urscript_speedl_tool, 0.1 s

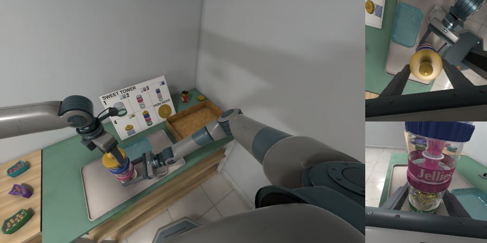R -293 736 268, -90 37 -25, -26 1 96, 82. L -284 531 271, 0 100 0, 87 0 -50, 88. Camera 1584, 0 76 66, 100 0 0

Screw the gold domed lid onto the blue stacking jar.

speedl(in_tool([0.004, 0.008, 0.003, 0.00, 0.00, 0.02]), a=5) # right
rq_move(40) # right
speedl(in_tool([0.001, 0.005, -0.002, -0.02, -0.02, 0.01]), a=5) # left
rq_move(40) # left
